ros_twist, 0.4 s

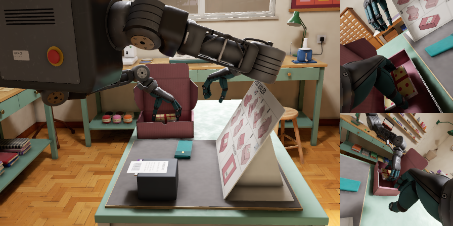R 551 -288 994, 4 17 -98, 20 96 18, 46, tips 15 17 125, 21 78 125, 4 77 125, -12 78 122. L 545 -79 890, -1 0 -100, -42 91 1, 88, tips 15 8 124, 21 -94 125, 4 -95 125, -13 -96 122. Base. Camera -751 -615 1362, 88 35 -31, 36 -93 -3

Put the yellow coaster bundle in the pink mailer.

right_twist: {linear: {x: 0.000, y: 0.000, z: 0.000}, angular: {x: 0.00, y: 0.00, z: 0.00}}
right_gripper: {position: 0.046}
right_thumb: {thumb_x: 0.000, thumb_y: 0.000, thumb_z: 0.000}
right_index: {index_x: 0.000, index_y: 0.000, index_z: 0.000}
right_middle: {middle_x: 0.000, middle_y: 0.000, middle_z: 0.000}
right_ring: {ring_x: 0.000, ring_y: 0.000, ring_z: 0.000}
left_twist: {linear: {x: -0.001, y: 0.001, z: -0.113}, angular: {x: 0.00, y: 0.00, z: 0.00}}
left_gripper: {position: 0.073}
left_thumb: {thumb_x: 0.000, thumb_y: 0.000, thumb_z: 0.000}
left_index: {index_x: 0.000, index_y: 0.000, index_z: 0.000}
left_middle: {middle_x: 0.000, middle_y: 0.000, middle_z: 0.000}
left_ring: {ring_x: 0.000, ring_y: 0.000, ring_z: 0.000}
cmd_vel: {linear: {x: 0.000, y: 0.000}, angular: {z: 0.000}}
